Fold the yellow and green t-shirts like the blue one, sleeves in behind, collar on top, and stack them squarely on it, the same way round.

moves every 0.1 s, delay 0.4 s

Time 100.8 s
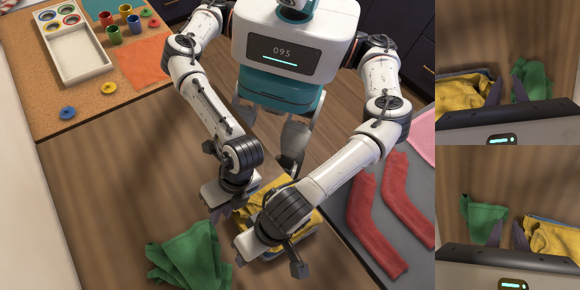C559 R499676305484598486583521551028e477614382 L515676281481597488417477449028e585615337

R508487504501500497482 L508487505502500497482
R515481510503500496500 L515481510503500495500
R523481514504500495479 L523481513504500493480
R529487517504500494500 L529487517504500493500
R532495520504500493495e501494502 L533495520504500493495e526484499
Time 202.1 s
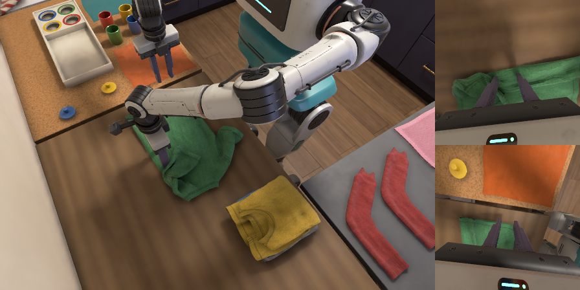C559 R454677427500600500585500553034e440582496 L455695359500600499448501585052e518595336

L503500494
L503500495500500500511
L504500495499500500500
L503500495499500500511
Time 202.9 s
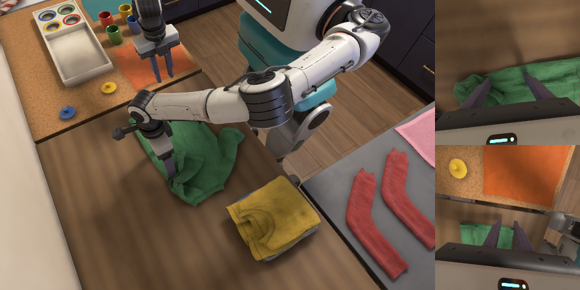C559 R454677427500600500585500553034e440582496 L457694354501600498448502585094e521594333

L504500495
L503500495
L503500495
L503500495
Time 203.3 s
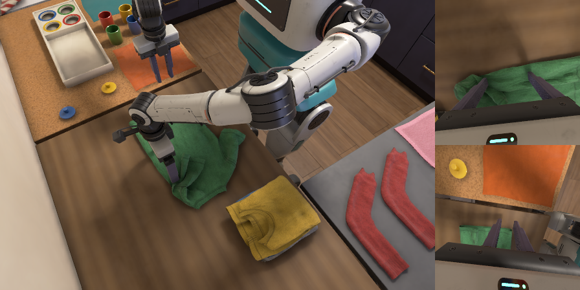C559 R453677427500600500585500553034e440582496 L459694352502600498448503585115e522594332

hold
hold
L500500500
hold
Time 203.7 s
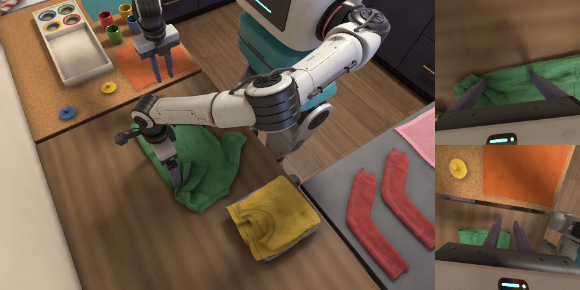C559 R453677427500600500585500553034e440582496 L460694350501600497448503585126e523593330

R500500498500500500495
R498500493
R495500487500500500483 L500499500
R491501479 L500499500501500500500
R489502472500500500475 L499498501502500501500
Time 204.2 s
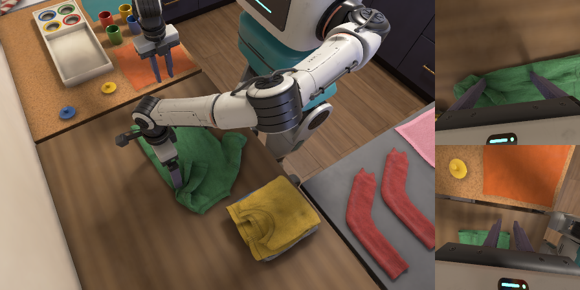C559 R453677427500600500585500553034e440582496 L461694349501600497448503585126e524593330

R489503468 L499498500502500501500
R489504468499500500492 L500497500502500501500
R489504468e502503470 L500497500502500502500
R489505469 L500496500503500502500
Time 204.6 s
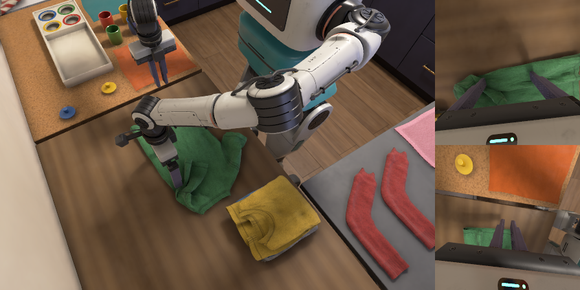C559 R451678420500600500585500553009e440583491 L461694349501600498448502585126e524593330

R489505469 L500496500503500502500
R489507469 L500496500503500502500
R489509469 L500496500503500501500
R490512470 L500496500504500501500
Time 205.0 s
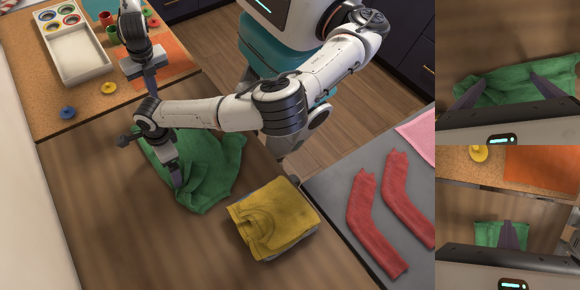C559 R446679406500600500585500553000e440585477 L460692349499600501448498585126e526593328

R491515472 L500496500504500502500
R492518475 L500496500504500503500
R494521483 L500495500505500503500
R497522491e505511487 L501495500506500503500
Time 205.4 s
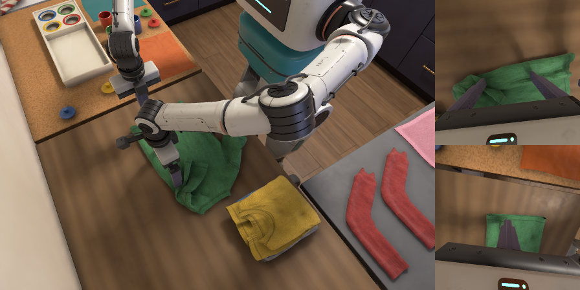C559 R441683392501600500585500553000e441590465 L460690349496600506448493585126e528593326

R499518497e503508493 L501496500505500503500e510499493
R499511499 L500497499504500503500
R499505502 L500498499
R498502505500501500500
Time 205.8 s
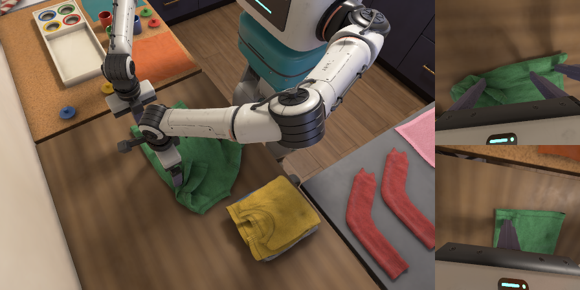C559 R438691383501600500585500553000e445598454 L460688349492599513448485584126e532593322

R496503509 L501501499501500500500
R495502512501501500500 L502501498
R495502513501502500500 L502500498501500501500
R495503513 L501501498
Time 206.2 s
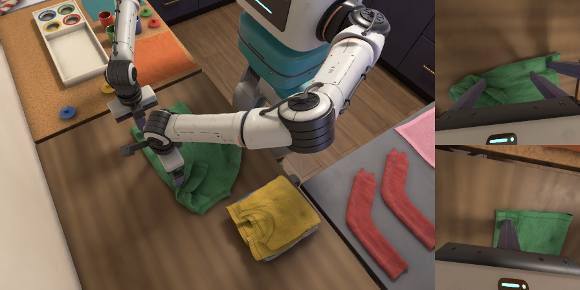C559 R438695383500600499585500552000e445600452 L461687349489598518449479583126e536593320

R495502513500501500500 L502501499501500500500
R494502514500501500500 L502501499501500500500
R494503514501502500500 L502502499
R495503513501502500500 L502502499
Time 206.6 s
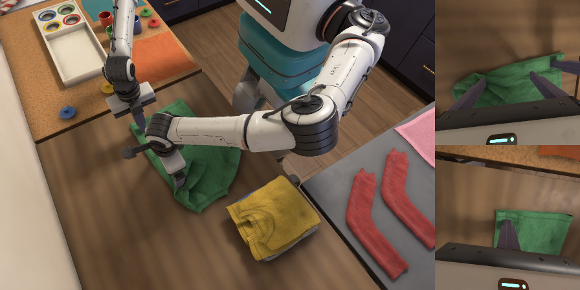C559 R436695387500600500586500551000e444600456 L462687348488597519449477583126e537594319

R495502514501502500500 L502502499
R495502514e497497510 L502502500
R495503512501501500500e498497507
R496503510501501500500e499497506 L501501500
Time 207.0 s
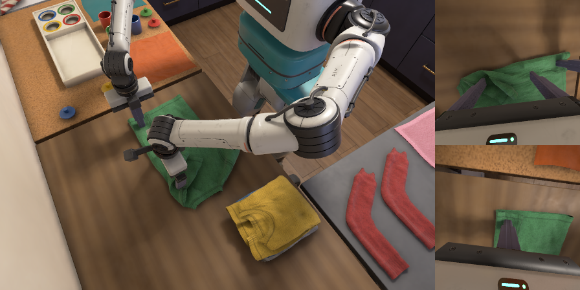C559 R434695392500600499587500549000e442599461 L462688348488597520449476583126e538594318

R497502508
R498502507501501500500 L500500499
hold
hold
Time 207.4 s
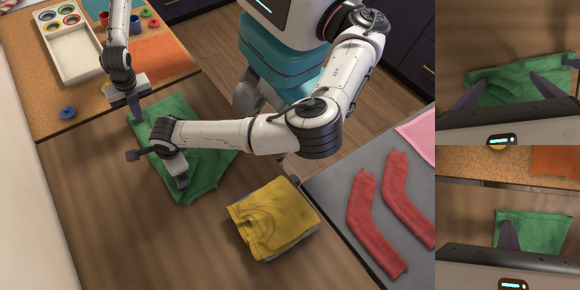C559 R432695396500600499588501547000e441598465 L463689348488597520449476583126e539594318

hold
R499496502 L500493500
R500487502 L501484500500501500484
R503478503 L504476502499503500500
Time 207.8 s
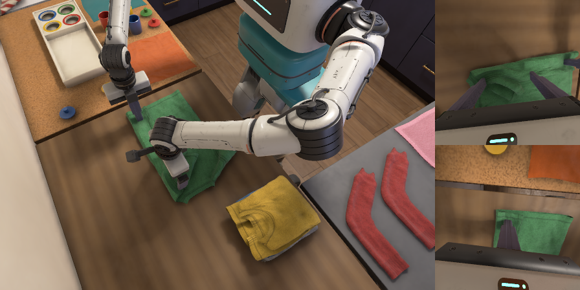C559 R431695398500600499589501547000e440597466 L463689348488597520449476583126e539595318

R506473505500500500510 L509473505498506500473
R510478509500499500508 L515479509496510500500
R513488512500499499511 L519489512494514500465
R514493513e499491512 L521494513494515499500
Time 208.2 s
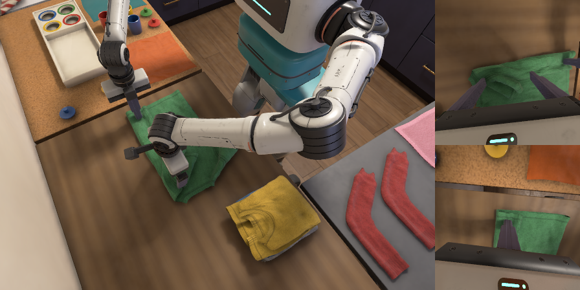C559 R431691398500600500589500546000e440596467 L464684348488597520450477583126e540593317

R515495513500499500516e500490510 L521496514494515499491
R515496513e500492510 L522497514494515499500
R515497513501499500504e500494510 L523498515495516499490
R516498513e500495510 L523498516496516498500
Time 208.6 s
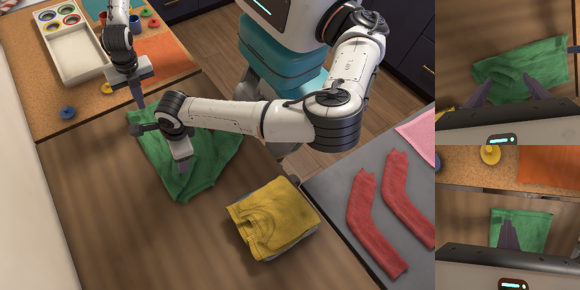C559 R436684403500600500588500547003e440590473 L471676352490598515465483592089e544587317

R517500513500499499505e500495511 L524499516496515498489
R518500514500498499500 L526502517496516499500
R519501515500498500505 L529504518497516499490
R520503515 L530506519497516498500e499494502
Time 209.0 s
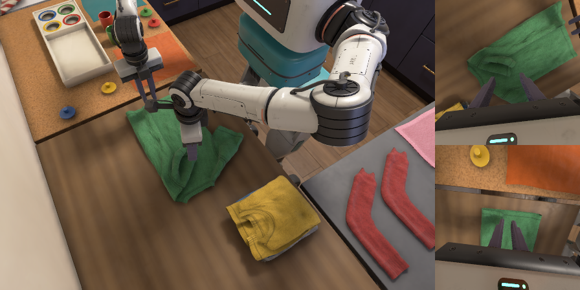C559 R443682408499600500587501549020e440587477 L481675359494600508488491599069e545583317

R521504515500499499504 L531509520497516498491e496496503
R520505516501498499500 L531513520498516498500e494499503
R519507515 L530516519498515498496
R515511511500499500500 L524519515499512499500
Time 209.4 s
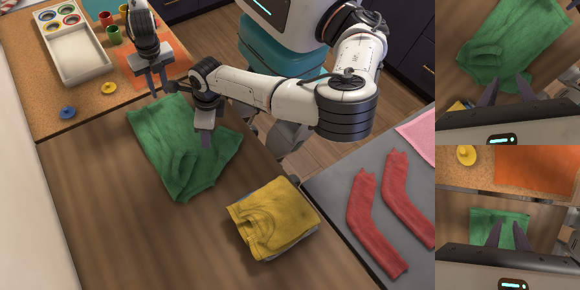C559 R451682415499600499586501551030e440585482 L492676366497600503512497599048e546581317

R510514508 L516521510500508500500
R506512504 L509518506501505500500
R503509502 L505513503501503500500
R501505501 L502507501
